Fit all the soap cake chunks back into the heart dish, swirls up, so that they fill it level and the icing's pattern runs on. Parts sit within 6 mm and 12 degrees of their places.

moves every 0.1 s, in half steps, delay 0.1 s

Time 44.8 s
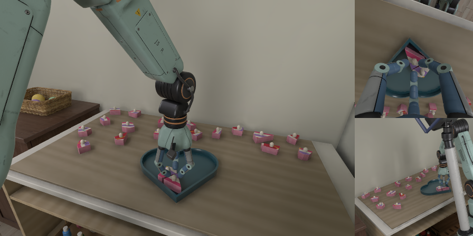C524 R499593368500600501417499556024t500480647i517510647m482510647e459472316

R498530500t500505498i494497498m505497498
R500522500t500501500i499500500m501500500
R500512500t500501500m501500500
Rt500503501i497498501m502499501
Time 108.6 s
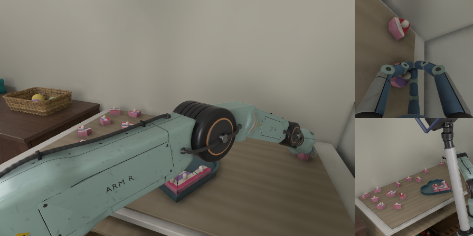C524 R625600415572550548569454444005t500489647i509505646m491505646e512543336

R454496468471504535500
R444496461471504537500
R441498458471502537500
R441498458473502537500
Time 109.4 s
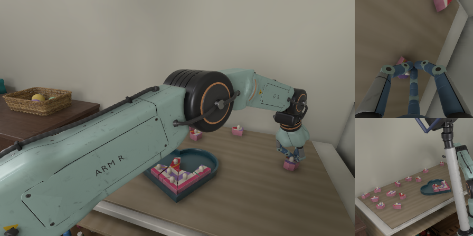C524 R601600397536591520587475457005t500490646i509505646m491505646e509527334

R441502456485500536500t500497501
R443502459482500532500
R448504463482500528500
R460504469485500522500
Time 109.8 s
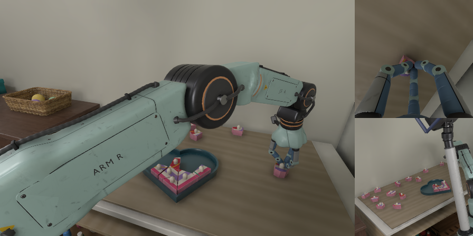C524 R590600388515598511591490459006t500489647i509505646m491505646e509525333

R471500476488500517500t500493500i506504500m494503500
R485486488t500488500i509505500m491505500
R496474498498500504500t500491500
R494474497498490504500t500497499
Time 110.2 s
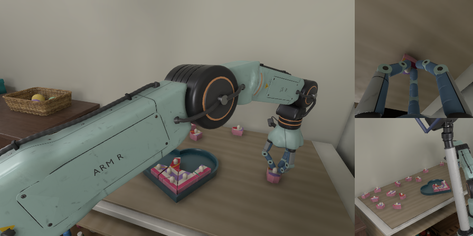C524 R583599383504600503591498459016t500482647i513508646m487508646e509525333

R491482493498482504500
R489492491498480504500t500501500
R489498493498482502500
R493500495498488502500
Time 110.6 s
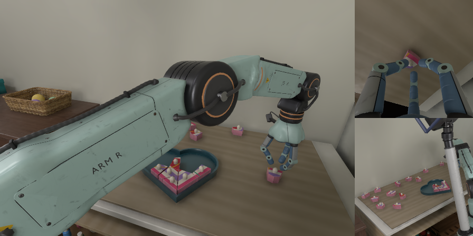C524 R581595382501600501596499471026t500479646i518510646m482510646e509522332

R496500498500494502500t500501500
hold
hold
hold
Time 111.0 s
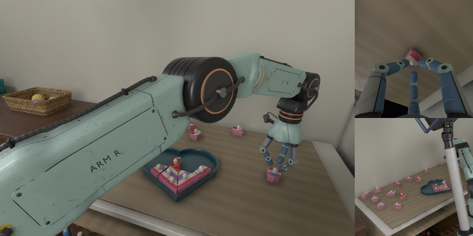C524 R580595381500600501597500475025t500480647i518510646m482510646e509522332

R496518498500498500500
R497534496
R498534498t500505498i494497497m506497497
R498524500t500502500i498499500m502499500
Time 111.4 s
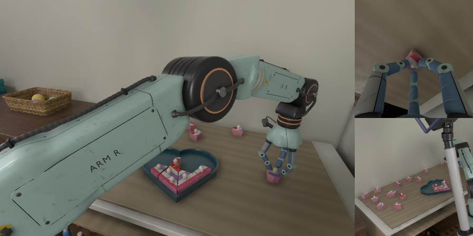C524 R580599381500600501597500476025t500480646i518510646m482510646e508522332

R500512500t500505498i493496497m507496497
Rt500509496i487493494m513493494
Rt500513494i484491491m516491491
Rt500512494i484491490m515491490
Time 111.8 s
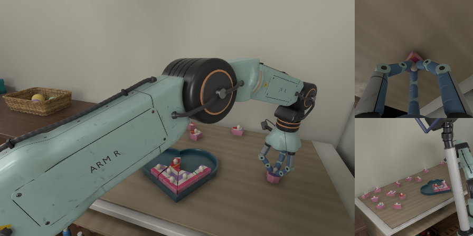C524 R580601381500600501597500476010t500487644i512506644m489506644e509523332

Rt500515492i479488486m521489486
Rt500515491i478488484m521489485
Rt500515491
Rm521489485
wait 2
R490486501500492500500
R478472501500482500500
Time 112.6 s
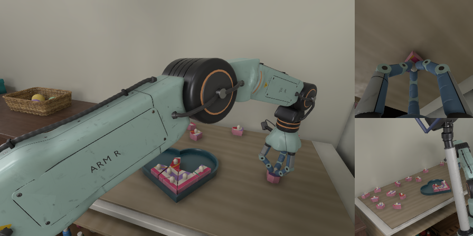C524 R579600381500600501598500478008t500488643i511506643m489505643e508521332

R451472504500460500500
R425484507500440500500
R410484509500430500500
R410476507500430500500
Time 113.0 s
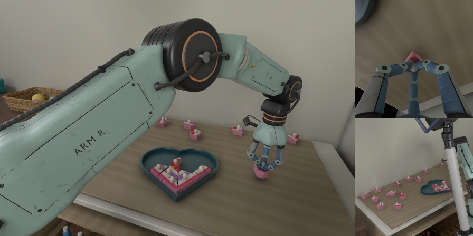C524 R567596382500600502599500511008t500488643i511506643m489505643e501510332

R410472509500428500500
R408472509500428500500
R408472509500426500500
R408472509500426502500t500515492m522490485
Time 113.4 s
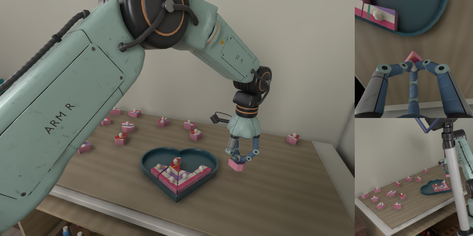C524 R547591383501600502579498561008t500488643i511506643m489505643e488494331

R408476509500428502500
R410482509500428500500
R412490507500428500500
R412498507500428500500
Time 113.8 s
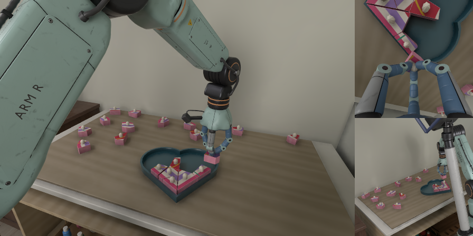C524 R527586385500600503534498594008t500488643i511506643m490506643e475484328

R410500509500428500500
R410498509498430500500
R410498509500428500500
R408500509500426500500
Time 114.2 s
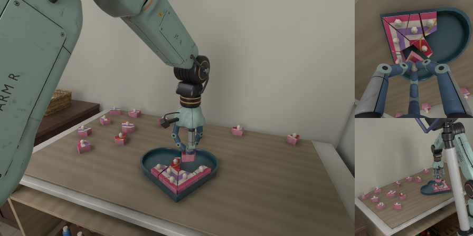C524 R507586387500600502480498598008t500488643i512506643m490506643e465478325

R408500509500426500500
R412500507500430500500
R418504508500434500500i477490484m520488485
R433510506500446500500
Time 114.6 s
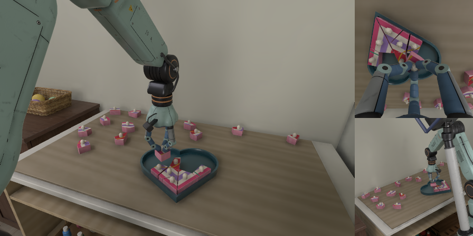C524 R487586388500600502432499573008t500488643i512505644m491507643e457474322

R459520505500466502500
R484530502500486502500
R498524500
R500510500
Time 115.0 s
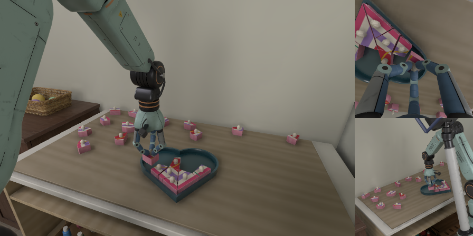C524 R480591389500600502417499556008t500488643i512506643m490506643e455474323

hold
R500502500
hold
hold
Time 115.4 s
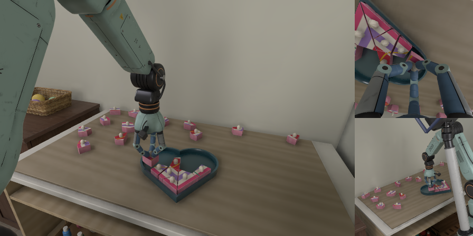C524 R480592389499600502418498557008t500488643i512506643m490506643e455475324

Rt500515491i476491484
hold
R500498500500502500500
R502500500498514498500
R502504500496524498500
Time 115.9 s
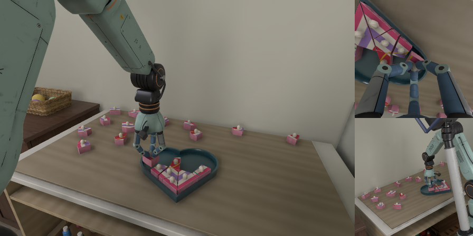C524 R480592389500600502419499558008t500488643i511506643m490506643e455475324

R502508500496518498500
R502514500
R500520500
R498524500
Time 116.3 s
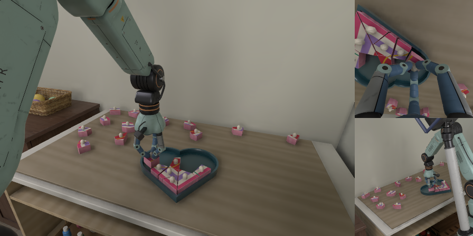C524 R480594389501600500425501567008t500488643i511506643m490506643e456476326

R499522496
R499516490
R499510490
R499506494
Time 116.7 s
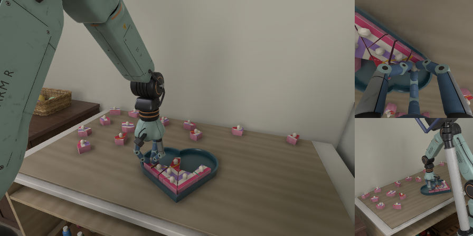C524 R480598388501600500425501567008t500488643i511506643m490506643e456477327

hold
R498502498
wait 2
Rt500508496i487495493m511493493
R498500498t500500501i499500500m501500500
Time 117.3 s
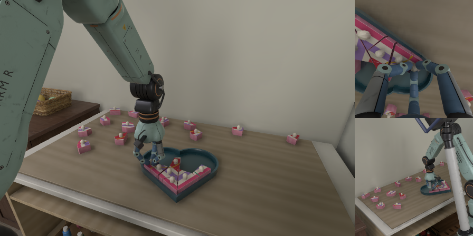C524 R480599387501600500425501567008t500488643i511506643m490506643e456477327

Rt500498500i502501500m498501500
R498500498t500496500i503502500m497502500
R500498498t500488501i510506501m490506501
R500492500t500484502i513508502m485509502
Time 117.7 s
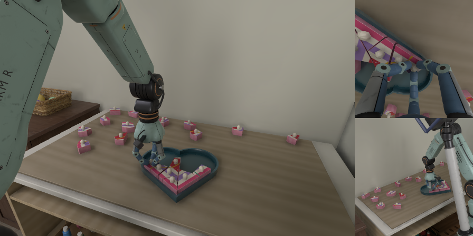C524 R480599387501600500425501567015t500485644i514508644m486508644e456477327

R500480500t500487502
R497470506t500504502i497498502m503498502
R480472528504498502500t500510501i492495501m508495501
R461482556510494503500t500511500i490494500m509494500
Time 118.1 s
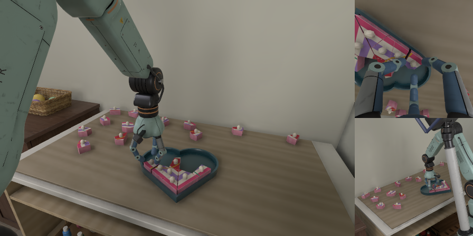C524 R479594388501600500425500566035t500475647i522513647m477514647e455475325

R444490580514492504500t500511500i490494500m511493500
R434496594516490504500t500505500i495497500m509495500
R431500596516490504500t500505500i495497500m505497500
R429500600518490504500t500503499i496498498m503498498
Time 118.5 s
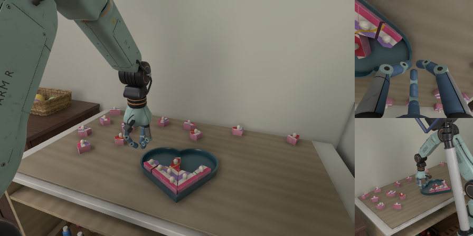C524 R464592408498599511421491560010t500487647i512507647m489506647e452479332

R429500600520490504500t500508497i490494495m508495495
R431502598518490502500t500502499i496498498m504498498
R429502600518490502500t500505498i493496497m507496497
R429502602520490502500t500498501i503502502m498502502
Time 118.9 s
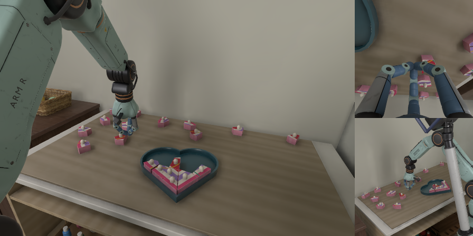C524 R448592430494597523417483552000t500491645i507504645m493504645e447486341

R431500598520490502500
R429500600518490500500t500498501
R429500600518490500500
R429502602520490501500
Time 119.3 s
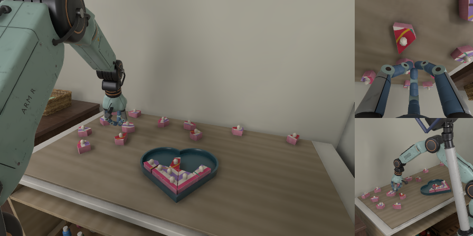C524 R434592449492594533413477545005t500490646i509505646m491506646e443493349

R431502600520490501500
R433502598520490501500
R433502596520490501500
R436504591518492500500
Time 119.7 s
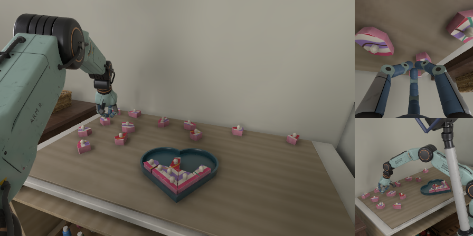C524 R419592470489589544410472534005t500489646i509506646m491506646e436507359

R449508572514494502500
R463510554512494503500
R482506530
R492504513506500501500
